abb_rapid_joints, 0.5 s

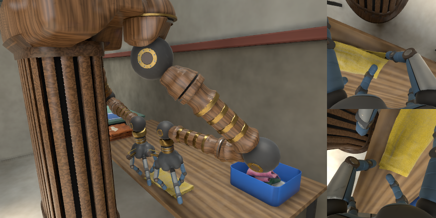R joints 50 51 -133 135 30 -95 125, 299 -58 66, 8 0 -100, 89 -45 7, 45, tips 0 -32 179, 145 0 158, 0 32 179, -146 0 158. L joints 60 63 -144 139 26 -83 71, 300 158 53, 11 0 -99, -88 46 -10, 40, tips 0 29 179, 146 0 157, 0 -30 178, -146 0 157. Torso joints 458. Base. Camera -314 -770 649, 62 76 -22, 77 -64 -4
T_ROB_R: MoveAbsJ [49.7,50.7,-133.0,134.9,29.7,-94.7,125.1], vmax, fine, tool0;
T_ROB_R: g_MoveTo 44.8;
T_ROB_R: Set_thumb [0.0,-32.5,179.2];
T_ROB_R: Set_index [145.5,-0.1,157.6];
T_ROB_R: Set_middle [0.1,32.0,178.9];
T_ROB_R: Set_ring [-145.6,-0.1,158.0];
T_ROB_L: MoveAbsJ [59.8,63.3,-143.7,138.6,25.9,-82.9,70.5], vmax, fine, tool0;
T_ROB_L: g_MoveTo 39.6;
T_ROB_L: Set_thumb [0.0,29.4,178.7];
T_ROB_L: Set_index [146.1,0.2,157.4];
T_ROB_L: Set_middle [0.1,-29.9,178.5];
T_ROB_L: Set_ring [-146.0,-0.1,157.1];
Set_torso [458.2];
Set_base [0.0,0.0,0.0];

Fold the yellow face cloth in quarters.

T_ROB_R: MoveAbsJ [47.9,54.8,-131.0,136.1,35.2,-92.9,115.9], vmax, fine, tool0;
T_ROB_R: g_MoveTo 56.5;
T_ROB_R: Set_thumb [0.0,-38.3,179.3];
T_ROB_R: Set_middle [0.2,37.8,178.9];
T_ROB_R: Set_ring [-146.0,-0.1,157.8];
T_ROB_L: MoveAbsJ [60.9,67.1,-140.8,141.4,32.4,-82.1,67.5], vmax, fine, tool0;
T_ROB_L: g_MoveTo 39.9;
T_ROB_L: Set_thumb [0.0,29.5,178.7];
T_ROB_L: Set_index [145.3,0.3,158.0];
T_ROB_L: Set_middle [0.1,-30.0,178.5];
T_ROB_L: Set_ring [-146.1,-0.1,157.0];
